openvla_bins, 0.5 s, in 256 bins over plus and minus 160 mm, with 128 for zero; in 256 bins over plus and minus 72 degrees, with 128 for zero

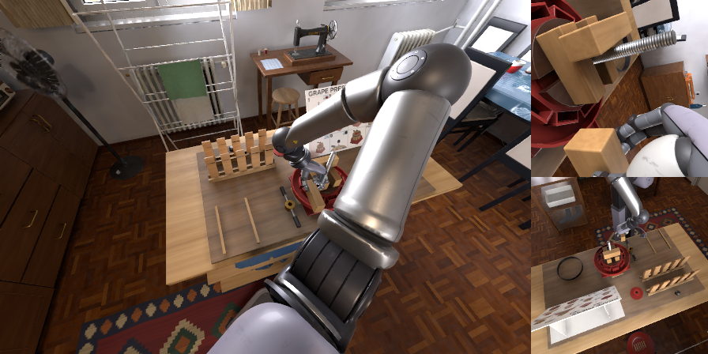R 154 34 609, 6 86 50, 98 -14 14, 23, tips 12 20 104, 20 55 106, 5 56 105, -8 36 47. Base. Head -46 53. Camera 684, 0 -60 -80

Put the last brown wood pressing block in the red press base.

187 106 122 130 173 188 25 128 128 128 128 128 128 128 128 128 128 128 128 128 128 128 128 128
